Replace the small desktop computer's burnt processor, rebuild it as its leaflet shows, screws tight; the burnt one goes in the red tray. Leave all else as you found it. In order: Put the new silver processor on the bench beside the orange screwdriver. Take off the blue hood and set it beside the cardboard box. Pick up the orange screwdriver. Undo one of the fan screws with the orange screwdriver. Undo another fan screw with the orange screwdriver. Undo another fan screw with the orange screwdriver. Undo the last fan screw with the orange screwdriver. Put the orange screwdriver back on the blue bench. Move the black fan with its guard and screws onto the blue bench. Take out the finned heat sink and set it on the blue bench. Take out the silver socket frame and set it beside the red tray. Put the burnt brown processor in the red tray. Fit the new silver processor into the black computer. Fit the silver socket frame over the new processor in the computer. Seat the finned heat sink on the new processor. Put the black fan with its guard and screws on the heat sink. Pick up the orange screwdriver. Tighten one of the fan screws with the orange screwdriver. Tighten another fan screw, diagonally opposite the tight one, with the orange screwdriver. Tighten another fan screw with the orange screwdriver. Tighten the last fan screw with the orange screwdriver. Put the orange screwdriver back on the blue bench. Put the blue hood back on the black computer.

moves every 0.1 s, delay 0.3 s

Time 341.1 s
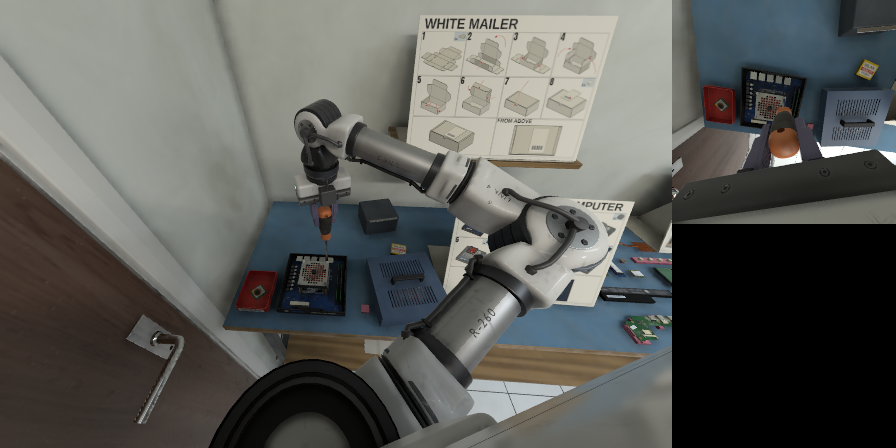C545 R493598346500600500591500542031e566556295 E484545

R500500499499440500500e501501500
R500499499500440500500e500494497
R500500499499440500500e500501500
R500500499499440500500e500496498
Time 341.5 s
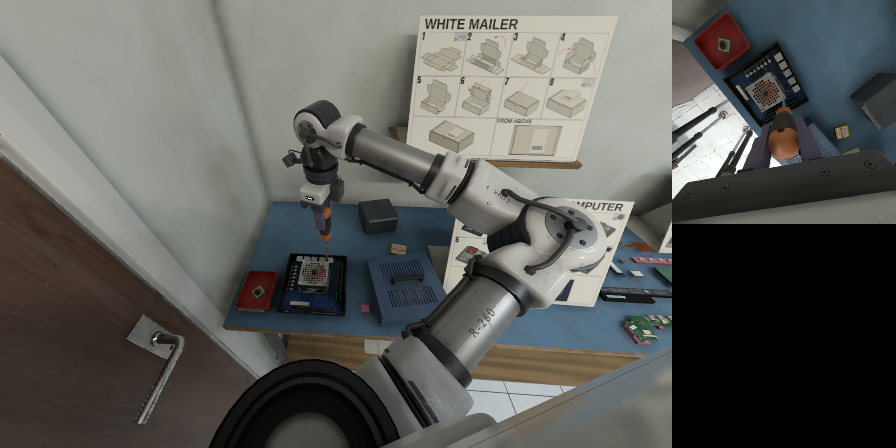C545 R493598345500600500526500596031e566556295 E484545

R500500499499440500500e501502500
R501499499500440500500e501500499
R501500499500440500500e501503500
R501500500499444500500e501500499
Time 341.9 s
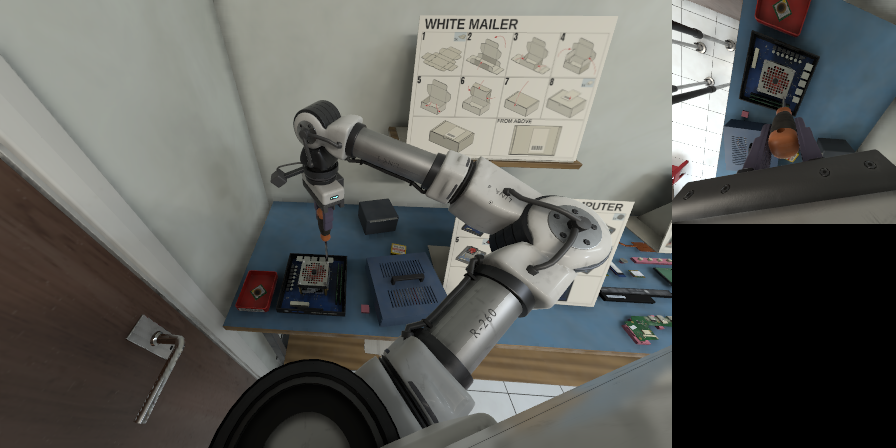C545 R493598345500600500443500582031e566555295 E484545

R501504500499464500500e500497498
R500506500500490500500e500492496
R500505500500522500500e499486494
R499502500500546500500e498488496
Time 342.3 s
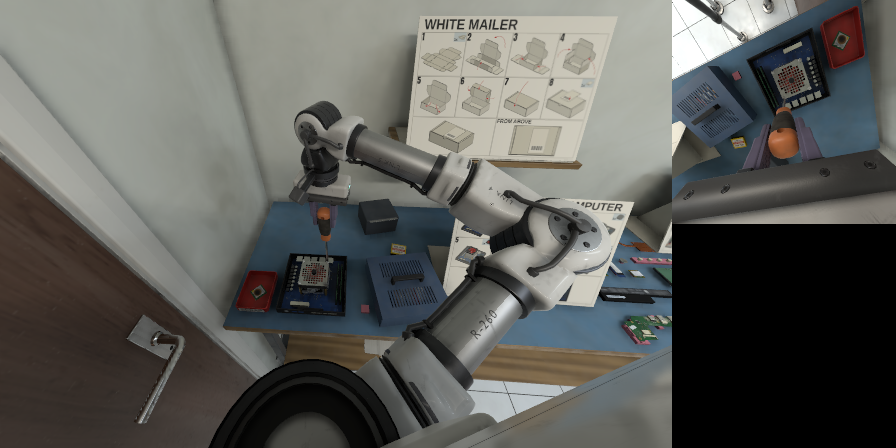C545 R494598345500600500401500516031e566556295 E484545

R499502501500557500500
R499502501500560499500
R499502501500561500500e499493498
R500502500501561500500e500498499
